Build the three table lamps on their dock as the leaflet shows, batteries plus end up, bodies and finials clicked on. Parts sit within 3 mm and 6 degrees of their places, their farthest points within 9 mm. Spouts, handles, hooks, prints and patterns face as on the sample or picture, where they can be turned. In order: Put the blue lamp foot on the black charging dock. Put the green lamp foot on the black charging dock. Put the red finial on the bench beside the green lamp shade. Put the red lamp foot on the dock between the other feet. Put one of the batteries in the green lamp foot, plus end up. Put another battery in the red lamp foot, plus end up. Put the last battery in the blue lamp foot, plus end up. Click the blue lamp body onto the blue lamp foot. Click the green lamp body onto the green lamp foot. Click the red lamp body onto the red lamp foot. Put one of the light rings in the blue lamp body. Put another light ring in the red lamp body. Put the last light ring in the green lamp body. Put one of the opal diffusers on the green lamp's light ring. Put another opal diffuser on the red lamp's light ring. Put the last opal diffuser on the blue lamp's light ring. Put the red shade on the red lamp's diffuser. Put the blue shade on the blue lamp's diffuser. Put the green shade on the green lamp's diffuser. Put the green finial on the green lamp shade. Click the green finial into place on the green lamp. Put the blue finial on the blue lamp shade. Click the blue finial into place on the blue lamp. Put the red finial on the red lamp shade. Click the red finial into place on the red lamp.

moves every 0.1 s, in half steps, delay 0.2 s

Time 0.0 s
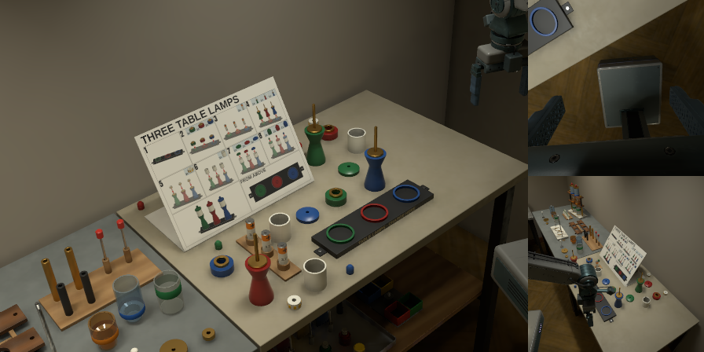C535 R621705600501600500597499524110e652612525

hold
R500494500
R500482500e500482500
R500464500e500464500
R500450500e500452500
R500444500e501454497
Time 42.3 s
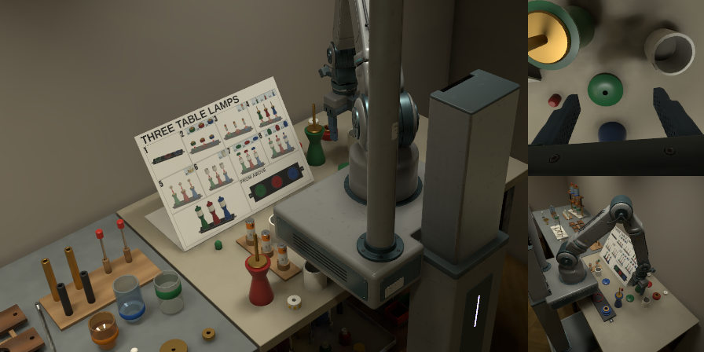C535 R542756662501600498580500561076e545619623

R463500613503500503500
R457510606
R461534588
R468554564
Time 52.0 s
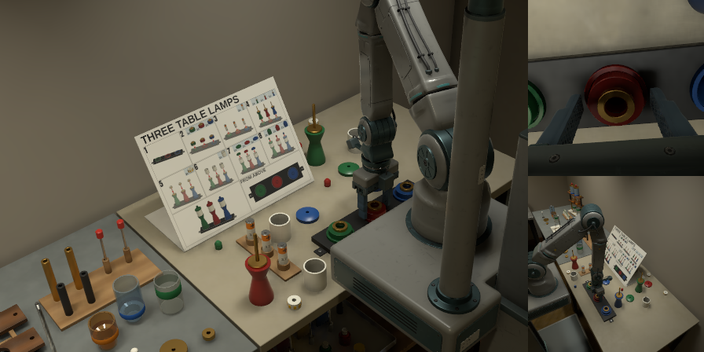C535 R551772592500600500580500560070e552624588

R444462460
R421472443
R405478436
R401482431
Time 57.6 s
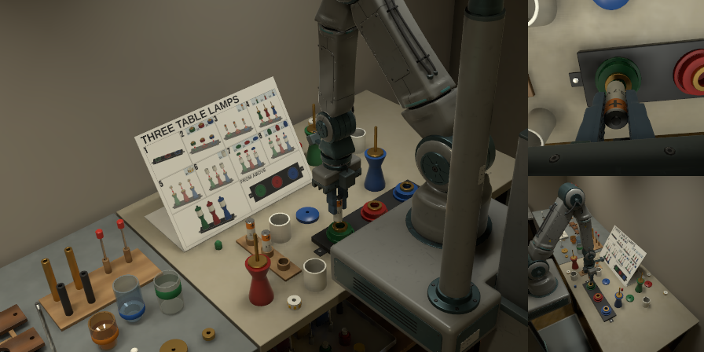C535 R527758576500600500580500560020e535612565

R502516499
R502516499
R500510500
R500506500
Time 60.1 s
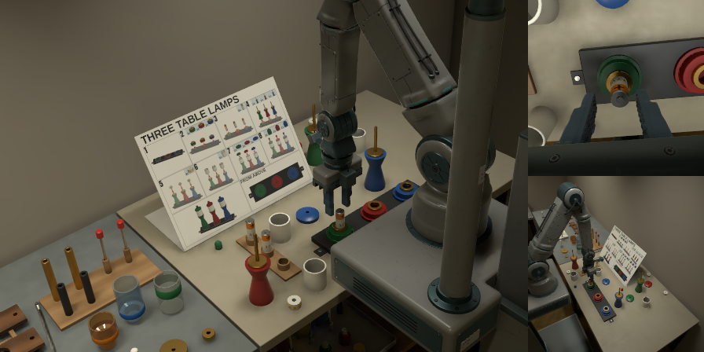C535 R524754575499600500580500560041e535609560

R391486475
R388490472
R391496473
R398508475
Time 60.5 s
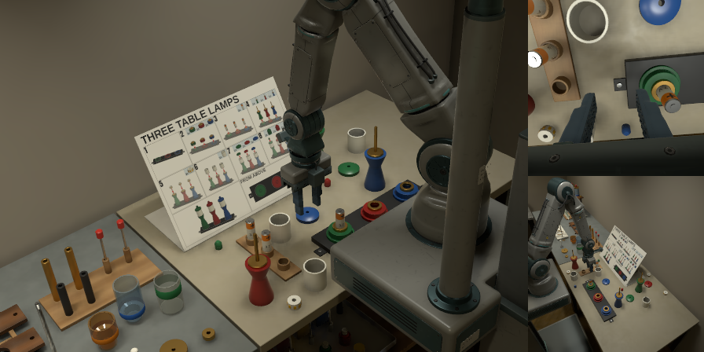C535 R503750570500600500580500560041e525609548

R410520479
R440530485
R468532492
R489522498
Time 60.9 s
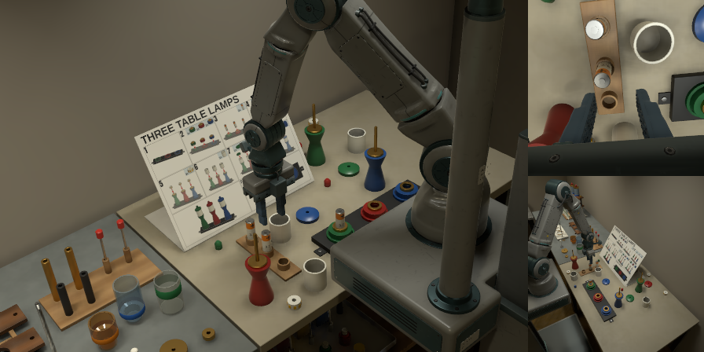C535 R485754565501600500580499560041e515616542

R498510501
hold
hold
R500500500
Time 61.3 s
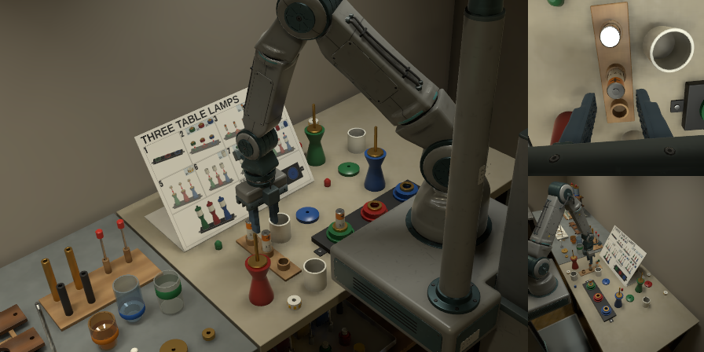C535 R484757565500600500580499560041e512618543

hold
R500504500
R500514500
R501530502
R498546501
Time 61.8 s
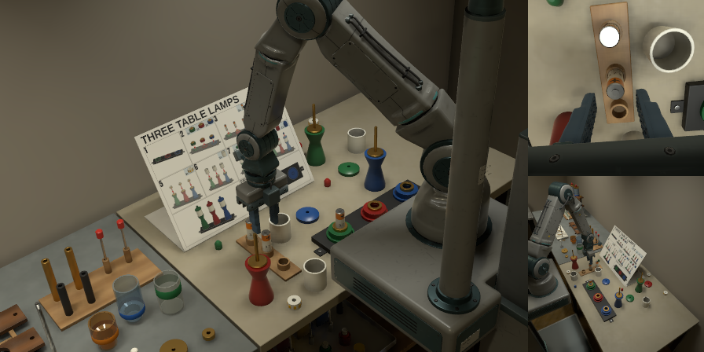C535 R484758565500600500580500560041e512619544

R498554501
R500546500
R500532500
R500516500
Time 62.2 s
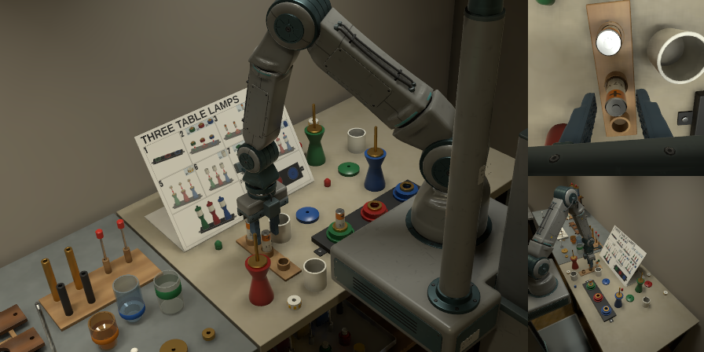C535 R484768565501600500580499561041e506626548

R500508500
hold
hold
R500498500500500500473
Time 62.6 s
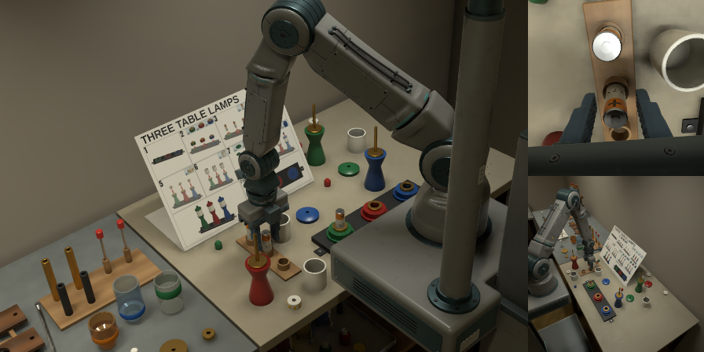C535 R484770565500600500580500560041e505628549

hold
hold
hold
hold
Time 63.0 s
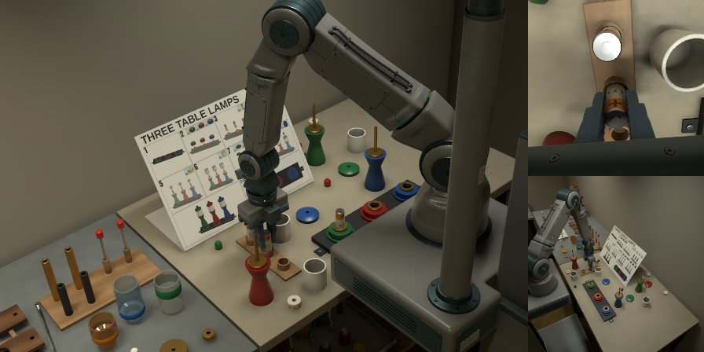C535 R483770565500600500580500560020e505628549

hold
R500484500500500500490
R502464499
R505440502
R514428510
R533428527
R553438543
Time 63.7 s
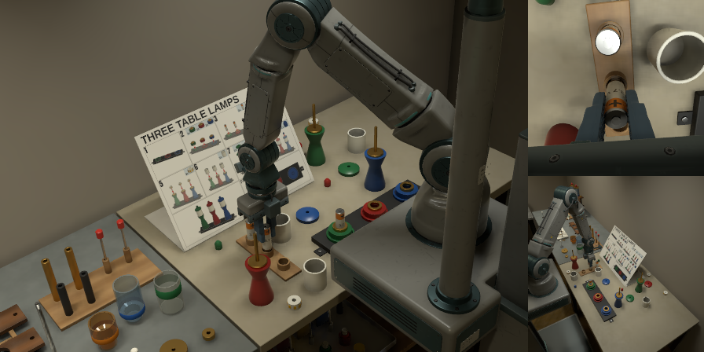C535 R484762566500600500580500560020e511620545

R576462558
R590484568
R600500567
R603504563
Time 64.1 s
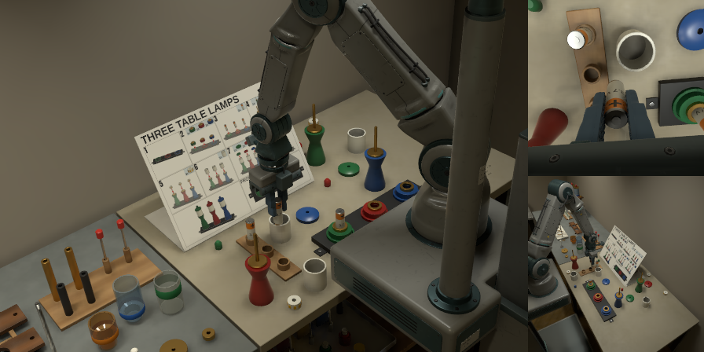C535 R496751575500600500580500560020e524612551

R608508553
R611508546
R614508536
R616506529
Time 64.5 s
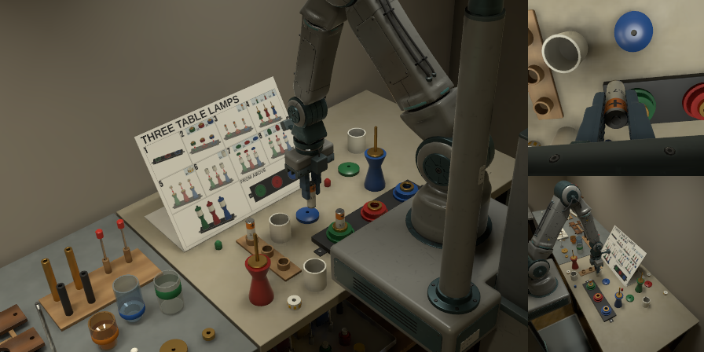C535 R517752587500600500580500560020e536611563

R612508524
R604510518
R579514513
R549518508
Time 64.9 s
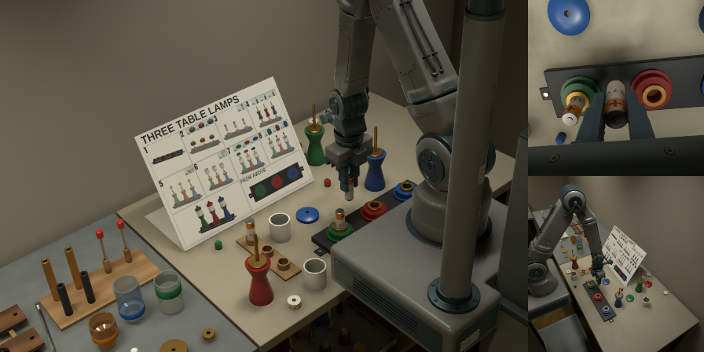C535 R541754592500600500580500560020e551610572

R523516505
R507510502
hold
R500500500
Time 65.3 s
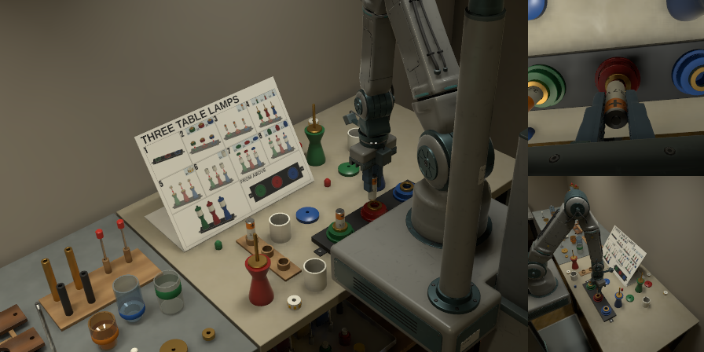C535 R550757594500600500580500561020e554612577

hold
hold
R503502497
R505506496
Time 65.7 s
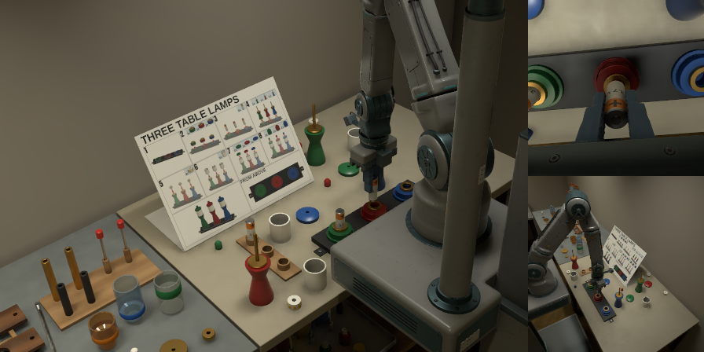C535 R550757594500600500580500560020e554612577

R505510496
R503514497
R501516497
R501516497
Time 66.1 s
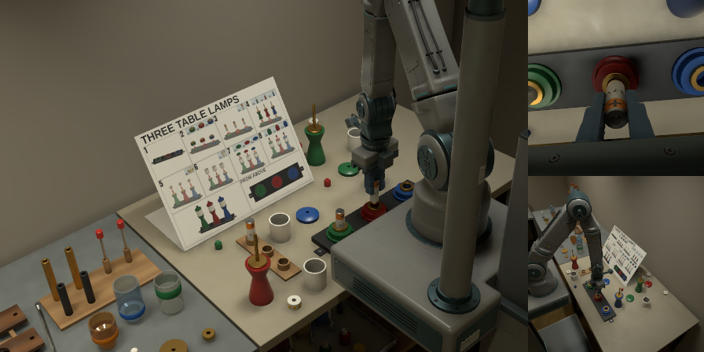C535 R551759593500600500580500560020e554614578

R500510500
R500506500
hold
hold
